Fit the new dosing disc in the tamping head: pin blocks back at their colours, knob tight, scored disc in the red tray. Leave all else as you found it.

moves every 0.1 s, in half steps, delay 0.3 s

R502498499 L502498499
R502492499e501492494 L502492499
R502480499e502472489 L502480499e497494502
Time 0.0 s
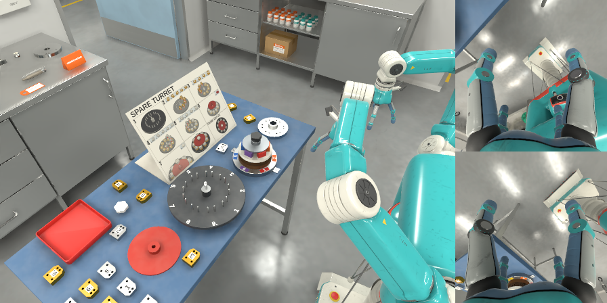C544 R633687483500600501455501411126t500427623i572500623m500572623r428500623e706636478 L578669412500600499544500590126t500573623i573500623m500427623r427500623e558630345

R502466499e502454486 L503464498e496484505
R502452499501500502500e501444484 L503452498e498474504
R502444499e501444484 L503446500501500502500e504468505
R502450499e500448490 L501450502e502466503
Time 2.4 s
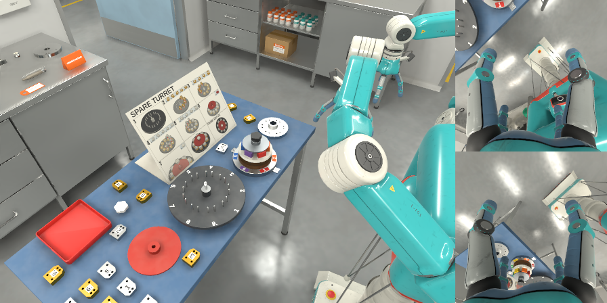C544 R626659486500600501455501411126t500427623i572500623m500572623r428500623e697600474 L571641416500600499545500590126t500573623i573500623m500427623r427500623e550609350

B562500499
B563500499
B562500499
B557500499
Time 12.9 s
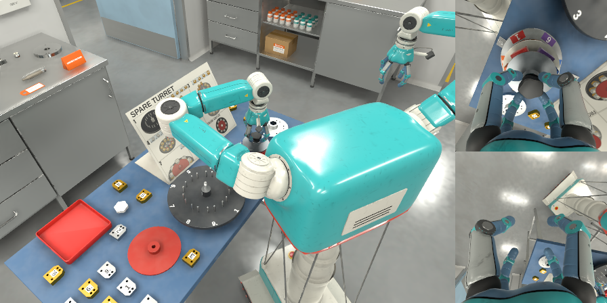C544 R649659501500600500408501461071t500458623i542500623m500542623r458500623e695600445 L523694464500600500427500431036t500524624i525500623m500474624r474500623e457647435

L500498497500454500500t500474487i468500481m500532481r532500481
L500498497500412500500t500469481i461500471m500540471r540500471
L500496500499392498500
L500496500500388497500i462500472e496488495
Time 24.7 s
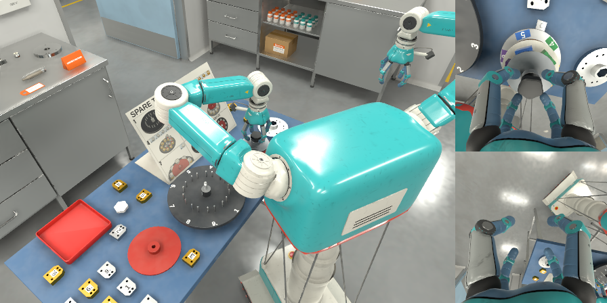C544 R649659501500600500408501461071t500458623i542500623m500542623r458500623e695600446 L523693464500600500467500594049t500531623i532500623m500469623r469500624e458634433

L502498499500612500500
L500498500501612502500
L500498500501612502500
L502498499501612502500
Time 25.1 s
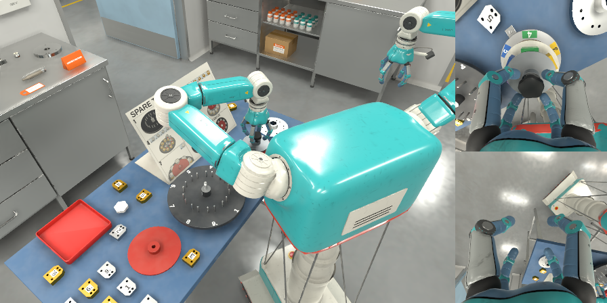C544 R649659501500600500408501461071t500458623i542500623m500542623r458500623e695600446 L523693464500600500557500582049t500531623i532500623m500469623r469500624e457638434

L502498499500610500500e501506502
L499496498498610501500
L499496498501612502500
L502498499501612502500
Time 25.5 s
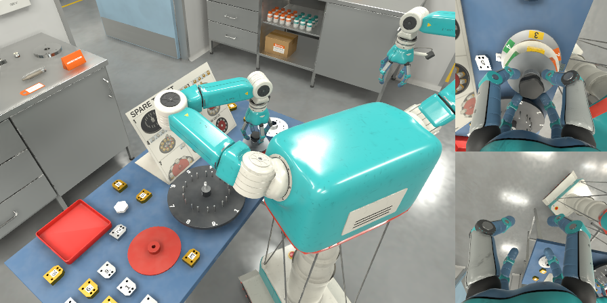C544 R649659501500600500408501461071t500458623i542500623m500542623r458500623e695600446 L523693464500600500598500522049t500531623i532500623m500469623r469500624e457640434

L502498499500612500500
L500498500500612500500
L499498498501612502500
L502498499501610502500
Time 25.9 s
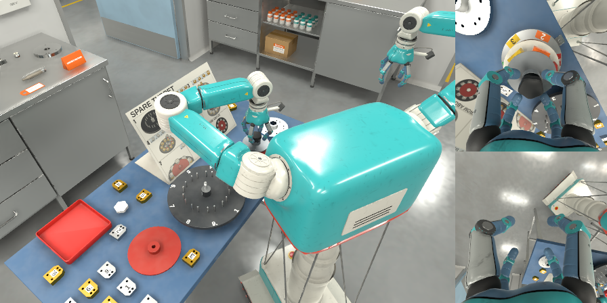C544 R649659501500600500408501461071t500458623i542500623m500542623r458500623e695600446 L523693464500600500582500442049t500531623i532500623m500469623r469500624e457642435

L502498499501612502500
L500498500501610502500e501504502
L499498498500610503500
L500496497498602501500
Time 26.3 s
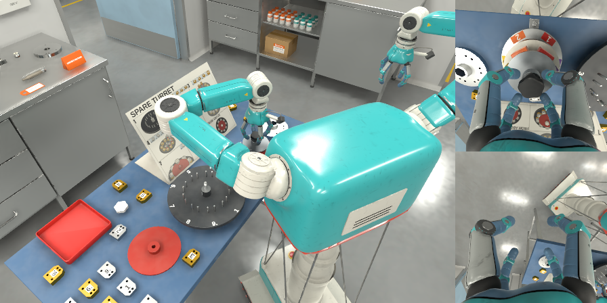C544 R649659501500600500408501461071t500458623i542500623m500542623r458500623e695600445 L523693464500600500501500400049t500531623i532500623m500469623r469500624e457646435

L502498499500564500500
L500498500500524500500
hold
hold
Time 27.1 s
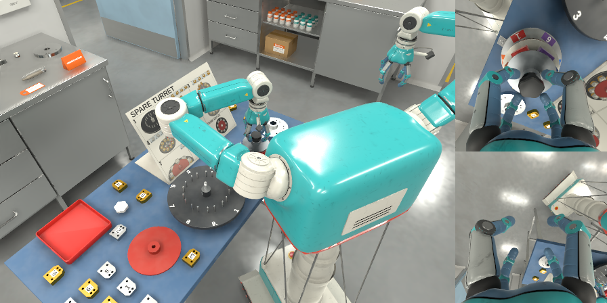C544 R649659501500600500408501461071t500458623i542500623m500542623r458500623e695600446 L523693464500600500428500430049t500531623i532500623m500469623r469500624e457647435

Lt500495500i495500500m500505500r506500500
L502498499500494500500t500498500i495500500m500505500r501500499
L502498499500454500500t500495498i492500497m500507497r510500496
L502498499500412500500t500483492i476500488m500523488r526500486
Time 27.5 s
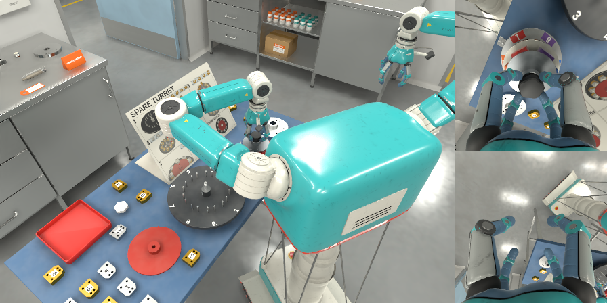C544 R649659501500600500408501461071t500458623i542500623m500542623r458500623e695600446 L523693464500600500428500431039t500526623i527500623m500473623r474500624e457647435

L500498500500392500500t500478488i470500482m500530483r533500481
L502496499502390499500i471500483m500528484
L502496499502390499500i472500484r531500483e496482495
L502496499500388497500t500480490
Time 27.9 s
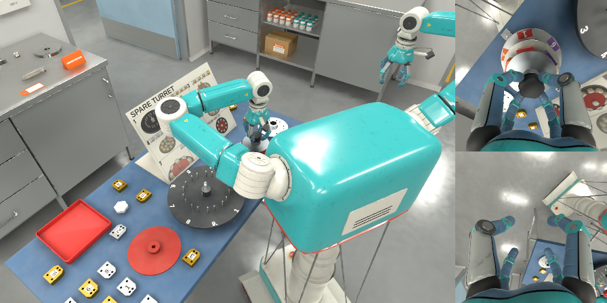C544 R649659501500600500408501461071t500458623i542500623m500542623r458500623e695600446 L523693464500600500455500411035t500524623i524500623m500476623r476500623e457647435

R502498499 L500496500499388498500
L500496500499388498500
L502496499500388500500
L502496499502390499500
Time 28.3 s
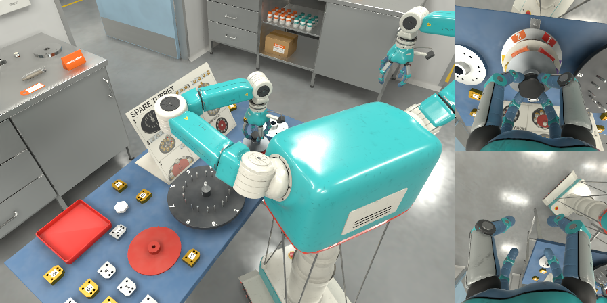C544 R649659501500600500408501461071t500458623i542500623m500542623r458500623e695599446 L523693464500600500545500411033t500523622i523500622m500477622r477500623e457643435

L502496499502388499500
L500496500500388500500e500482497
L500496500499388498500
L502496499502388499500
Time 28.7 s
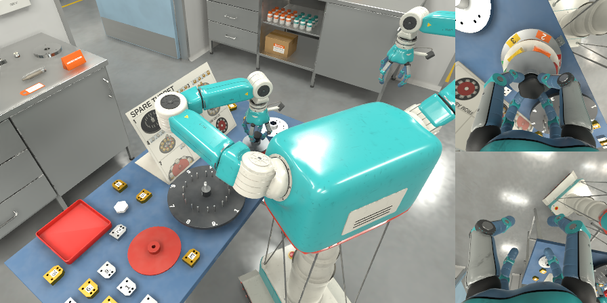C544 R649659501501600500408501461071t500458623i542500623m500542623r458500623e695600446 L523693464500600500596500473033t500523622i523500622m500477622r477500623e457641434

L502496499502386499500
L500496500500388500500
L500496500500390500500e503480498
L502496499502388499500
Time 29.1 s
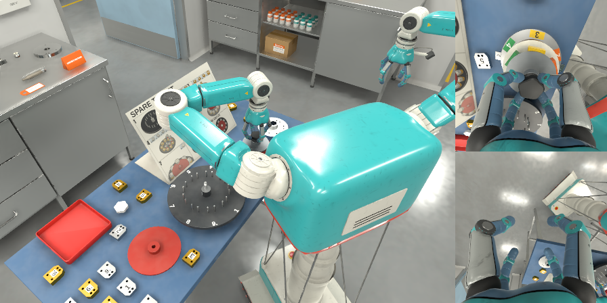C544 R649659501501600500408501461071t500458623i542500623m500542623r458500623e695600446 L523693464500600500589500545033t500523622i524500622m500477622r477500623e457639434

L502496499502388499500t500479489i470500483m499529483r532500481
L500496500499388498500t500480490i471500484m499528485r530500483
L502496499499388498500i472500484
L502496499500388500500
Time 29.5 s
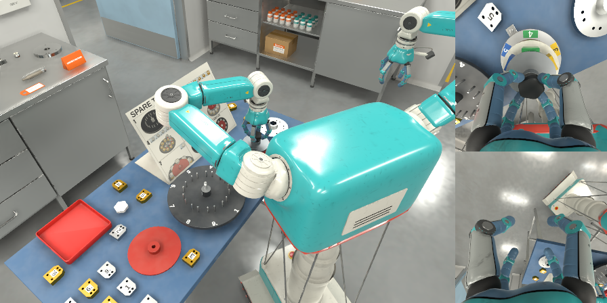C544 R649659501501600500408501461071t500458623i542500623m500542623r458500623e695600446 L523693464500600500516500599033t500523622i524500622m500477622r477500623e457635433

L502496499500388500500t500479488i470500482m499529483r532500481e505476496
L502496499500388500500t500480490i471501484m499528485r530501483
L502496499500388500500t500479488i470501482m499529483r532501481
L502496499500396500500t500476487i467501479m499532480r535501478
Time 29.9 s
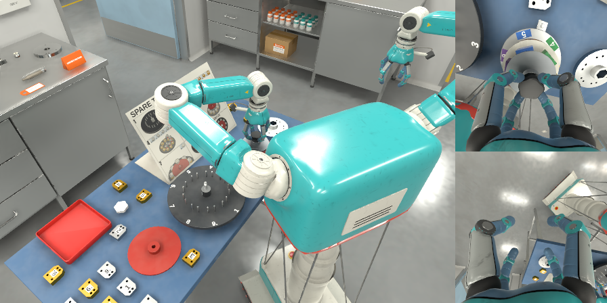C544 R649659501501600500408501461071t500458623i542500623m500542623r458500623e695600446 L523693464500600500446500584033t500523622i524500622m500477622r477500623e458633433

L502496499500436500500t500473484i464501475m499535476r538501474
L502496499500476500500t500474485i465501477m499534478r537501475
Li464501476m499535477r538501474
Lt500473483i463501474m499537475r539501472
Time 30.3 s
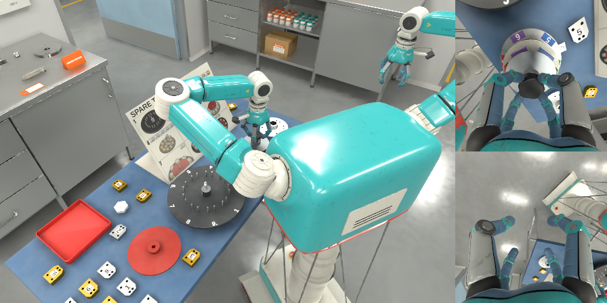C544 R649659501501600500408501461071t500458623i542500623m500542623r458500623e695600446 L523693464500600500401500512033t500523622i523500622m500477622r477500623e459628432

Lt500478488i470501482m499530483r532501481
L502496499500498500500t500492497i489500496m500511496r512500496
Lt500501500i501500500m500499500r499500500
Lt500502500i502500500m500498500r498500500
L502496499500506500500t500503500i503500500m500497500r497500500
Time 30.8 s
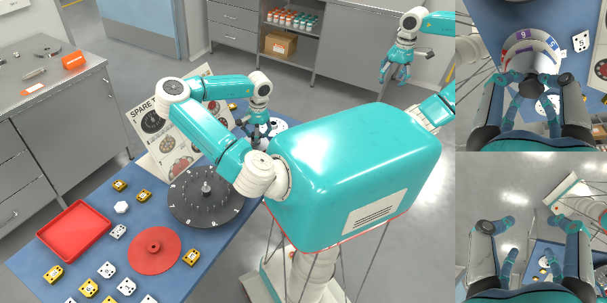C544 R649659501501600500408501461071t500458623i542500623m500542623r458500623e695600446 L523693464500600500400500508033t500523622i523500622m500477622r477500623e459628432

L499498498500546500500t500503500i503500500m500496500r497500500
L499498498500588500500t500505500i505500500m500495500r494500500
L499498498501608502500t500504500
L502498499501610502500
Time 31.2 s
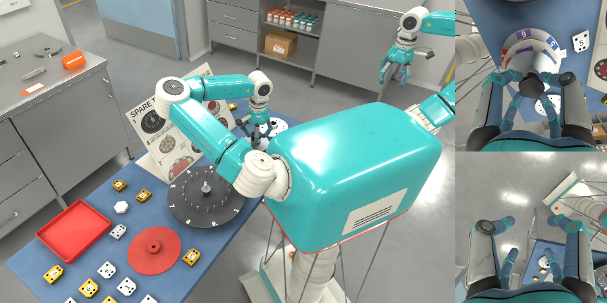C544 R649659501500600500408501461071t500458623i542500623m500542623r458500623e695600446 L523692464500600500401500513040t500527623i527500623m500474622r474500623e459629432

L502498499500610500500
L500498500500612500500e500512503
L499498498501612502500
L500498497501610502500
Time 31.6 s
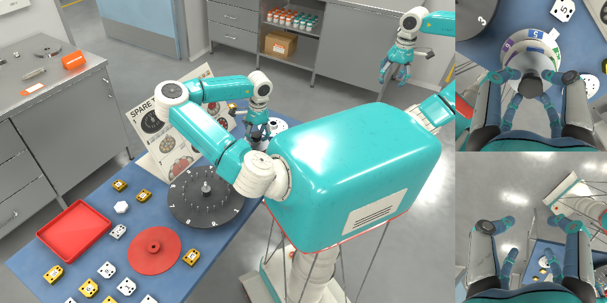C544 R649659501500600500408501461071t500458623i542500623m500542623r458500623e695600446 L523693464500600500432500573048t500531623i531500623m500470623r469500623e458632433

L502498499500610500500
L500498500500612500500
L499498498501614502500
L502496499501610502500
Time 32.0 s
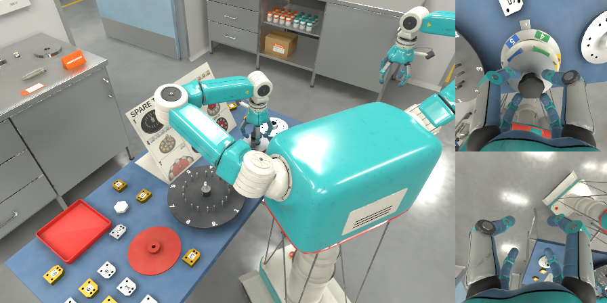C544 R649659501500600500408501461071t500458623i542500623m500542623r458500623e695600446 L523693464500600500518500598048t500531623i531500623m500469623r468500623e457636434

L502496499501610502500e498508501
L500498500500610500500
L499498498500612500500
L500498497501612502500
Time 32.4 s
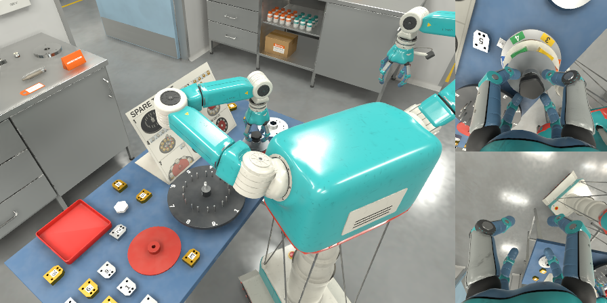C544 R649659501500600500408501461071t500458623i542500623m500542623r458500623e695600446 L523692464500600500585500552048t500531623i531500623m500469623r468500623e457639434

L502498499501612502500
L502498499500612500500
L500498500500612500500
L499498498501612502500e501508502
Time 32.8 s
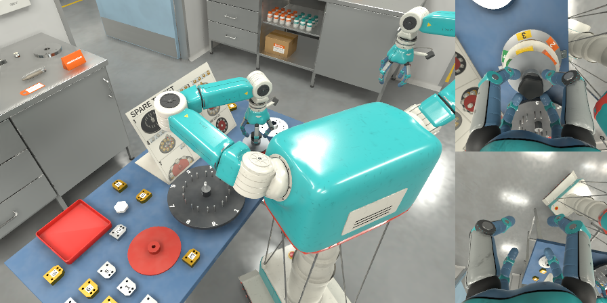C544 R649659501500600500408501461071t500458623i542500623m500542623r458500623e695600446 L523693464500600500596500471048t500531623i531500623m500469623r468500623e457642435

L502496499501610502500
L502496499501610502500
L500498500500610503500
L499498498500612503500
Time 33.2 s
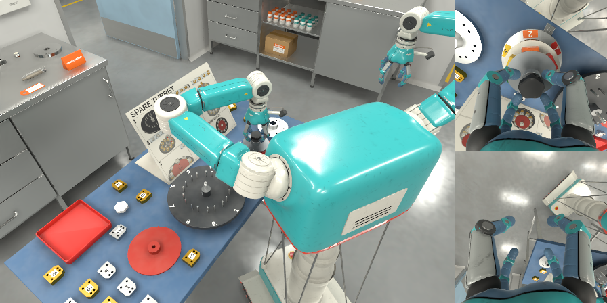C544 R649659501500600500408501461071t500458623i542500623m500542623r458500623e695600446 L523693464500600500542500409048t500531623i531500623m500469623r468500623e457644435

L502498499500612500500
L500498497500604500500
L499498498500564500500
L502498499500524500500
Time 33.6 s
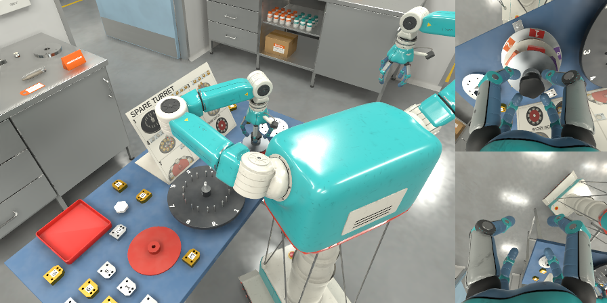C544 R649659501500600500408501461071t500458623i542500623m500542623r458500623e695600446 L523692464500600500471500404048t500531623i531500623m500469623r468500623e457646435

hold
hold
L500496500501500502500t500497500i496500500m500503500r505500499
L500496500500502500500t500496500
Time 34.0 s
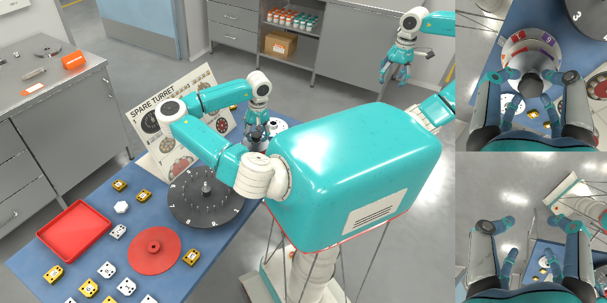C544 R649659501500600500408501461071t500458623i542500623m500542623r458500623e695600446 L523693464500600500428500430048t500531623i531500623m500469623r468500623e457648435

L500498497500502500500i496500501m500504501r505500500
Lt500496500i496500500m500504500r504500500
Lt500496500i495500500m500504500r504500500
L500498500500492500500t500496500i494500499m500505500r505500500
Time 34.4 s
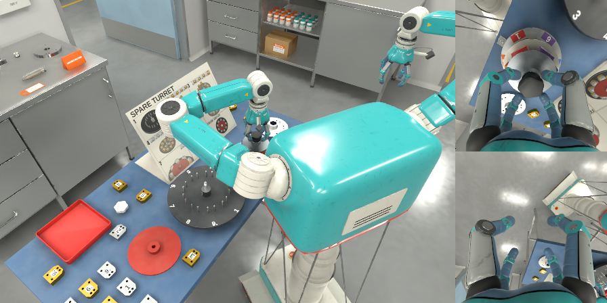C544 R649659501500600500408501461071t500458623i542500623m500542623r458500623e695600446 L523692464500600500428500431043t500528623i528500623m500472623r472500623e457648436

L500496500500454500500t500496500i495500500r502500500e499488498
L500496500500412500500t500496499i493500498m500506498r507500498
L502498499500394500500t500485493i477500488m500522489r523500489
L500498500500388497500t500475485i464500476m500535477r536500477
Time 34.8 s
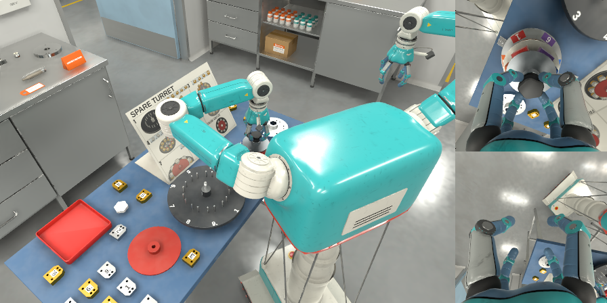C544 R649659501500600500408501461071t500458623i542500623m500542623r458500623e695600446 L523693464500600500433500426037t500525623i525500623m500475623r475500623e457647435

L500496500500388497500t500472482i461500471m500538473r539500472
L500496500500388500500t500473483i462500473m500537474r538500473
L500496500500388500500e502484499
L502496499502388499500t500474484r537500474
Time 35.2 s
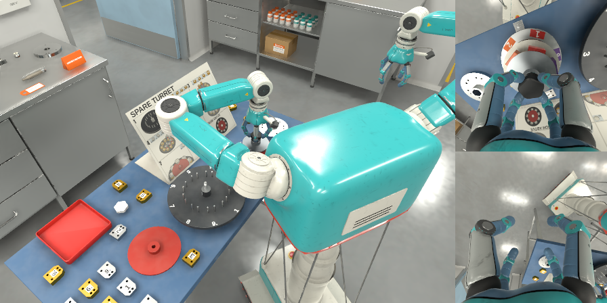C544 R649659501500600500408501461071t500458623i542500623m500542623r458500623e695600446 L523693464500600500494500400033t500523622i523500623m500477622r477500623e457646435

L502496499500390497500
L500496500499388498500
L502496499500388500500e500478497
L502496499500388500500
